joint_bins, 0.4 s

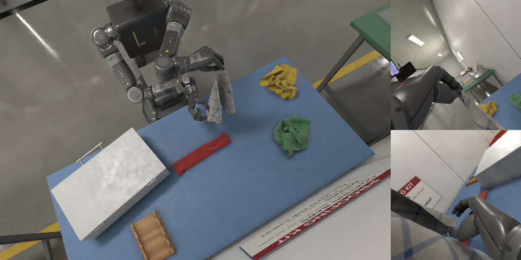R joints 53 -2 -69 83 -38 -86 164, 609 70 1017, 91 41 -9, 41 -91 0, 34, tips 15 22 124, 24 71 125, 6 72 125, -10 40 66, -21 39 59. L joints 129 -16 -138 35 72 -115 90, 589 153 1312, 14 70 -70, -14 -68 -72, 0, tips 15 -42 124, 24 -49 125, 6 -46 125, -10 -43 56, -22 -42 51. Torso joints 288. Base. Camera 1054 -152 2019, -36 12 -92, 46 88 -6

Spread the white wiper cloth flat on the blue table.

133 128 123 124 133 128 133 90 128 128 128 128 128 128 128 128 128 128 128 128 128 128 128 128 128 128 127 128 128 128 0 128 128 128 128 128 128 128 128 128 128 128 128 128 128 128 128 128 128 128
